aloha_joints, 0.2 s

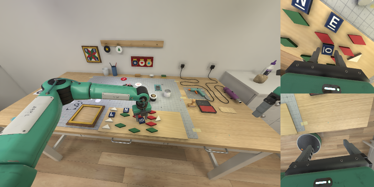R joints 100 90 -75 113 -80 113 -155, 408 -526 262, 0 0 -100, 0 -100 0, 110. L joints 91 19 -101 99 -91 79 -82, 539 6 39, 0 1 -100, 30 -95 -1, 50. Torso joints 619. Base. Camera 141 0 561, 79 3 -61, 3 -100 0
[1.592, 0.331, -1.770, 1.732, -1.585, 1.381, -1.434, 0.45, 1.754, 1.567, -1.316, 1.972, -1.394, 1.974, -2.702, 1.00, 0.619, 0.000, 0.000, 0.000]

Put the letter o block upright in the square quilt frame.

[1.580, 0.329, -1.778, 1.728, -1.598, 1.371, -1.433, 0.45, 1.754, 1.567, -1.316, 1.972, -1.394, 1.974, -2.702, 1.00, 0.619, 0.000, 0.000, 0.000]
